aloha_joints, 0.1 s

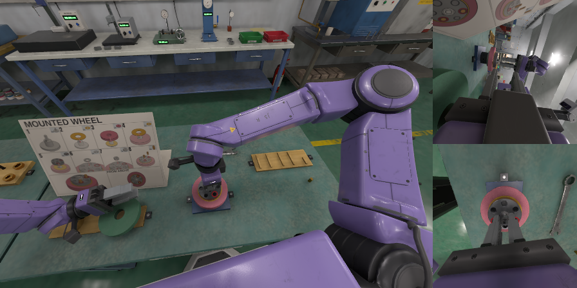R joints 122 32 71 127 86 87 -29, 336 -50 125, 0 1 -100, 100 2 0, 18. L joints 139 34 -16 121 89 -100 -46, 371 195 127, 10 -100 0, 0 0 100, 32. Torso joints 733. Base. Head -14 50. Camera 124 -19 584, 62 -16 -77, -25 -97 0
[2.423, 0.597, -0.285, 2.120, 1.556, -1.746, -0.796, 0.34, 2.123, 0.551, 1.242, 2.221, 1.497, 1.521, -0.499, 0.19, 0.733, 0.000, 0.000, 0.000, -0.251, 0.879]

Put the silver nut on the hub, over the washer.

[2.423, 0.597, -0.285, 2.120, 1.556, -1.746, -0.796, 0.34, 2.115, 0.548, 1.235, 2.224, 1.487, 1.509, -0.489, 0.14, 0.733, 0.000, 0.000, 0.000, -0.251, 0.879]
